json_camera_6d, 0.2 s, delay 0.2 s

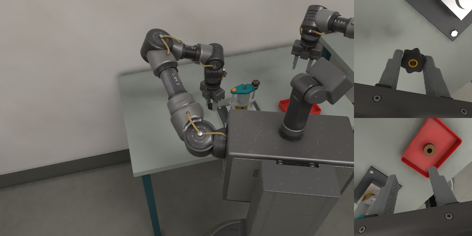R 544 -221 1435, 4 67 74, 91 29 -31, 46. L 156 -56 1483, 4 67 75, 62 57 -54, 31. Base. Camera 1172, -4 -67 -74
{"right": {"position": [0.544, -0.221, 1.435], "rotation": [0.420, -0.686, 0.594, 0.907, 0.289, -0.306], "gripper": 0.046}, "left": {"position": [0.156, -0.056, 1.483], "rotation": [0.786, -0.482, 0.386, 0.616, 0.570, -0.544], "gripper": 0.031}, "base": [0.000, 0.000, 0.000]}

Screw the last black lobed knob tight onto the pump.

{"right": {"position": [0.545, -0.221, 1.435], "rotation": [0.420, -0.687, 0.594, 0.907, 0.289, -0.306], "gripper": 0.046}, "left": {"position": [0.212, -0.136, 1.412], "rotation": [0.609, -0.606, 0.512, 0.792, 0.435, -0.429], "gripper": 0.023}, "base": [0.000, 0.000, 0.000]}
